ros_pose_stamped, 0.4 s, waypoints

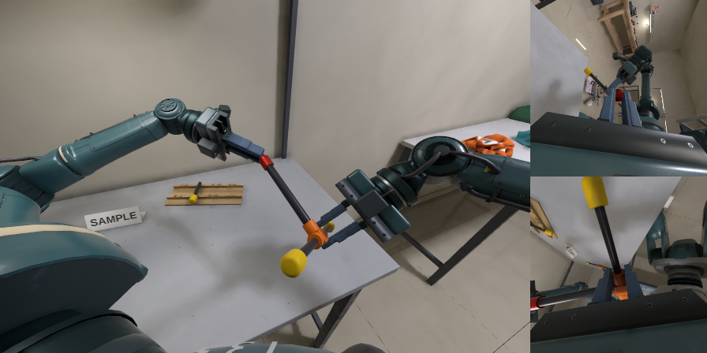R 342 40 168, -47 60 -65, -44 -80 -42, 22. L 400 202 265, 6 -97 -25, -42 -25 87, 13. Base. Camera 108 39 449, 73 36 -58, 44 -90 0
right_pose: {position: {x: 0.3418, y: 0.0403, z: 0.1677}, orientation: {x: -0.896, y: 0.146, z: 0.307, w: 0.285}}
right_gripper: {position: 0.0217}
left_pose: {position: {x: 0.4000, y: 0.2017, z: 0.2646}, orientation: {x: 0.775, y: -0.151, z: 0.155, w: 0.593}}
left_gripper: {position: 0.0125}
base: {forward: 0.0000, left: 0.0000, turn_left: 0.000}

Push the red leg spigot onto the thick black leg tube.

right_pose: {position: {x: 0.3506, y: 0.0511, z: 0.1783}, orientation: {x: -0.886, y: 0.171, z: 0.302, w: 0.307}}
right_gripper: {position: 0.0000}
left_pose: {position: {x: 0.3902, y: 0.1861, z: 0.2551}, orientation: {x: 0.776, y: -0.165, z: 0.135, w: 0.594}}
left_gripper: {position: 0.0003}
base: {forward: -0.0002, left: 0.0000, turn_left: 0.000}
